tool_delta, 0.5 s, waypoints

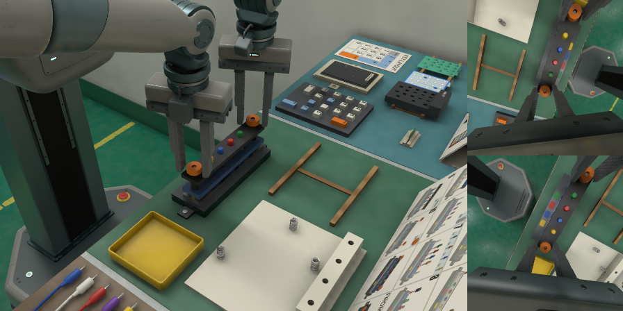R -69 527 617, 0 100 0, 96 0 -29, 38. L 40 526 765, 0 100 0, -99 -1 15, 38. Base. Camera 622, 0 63 77, 100 0 0

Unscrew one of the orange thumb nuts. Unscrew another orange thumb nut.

R500500500500500507462 L500500501500500500462 B500500500
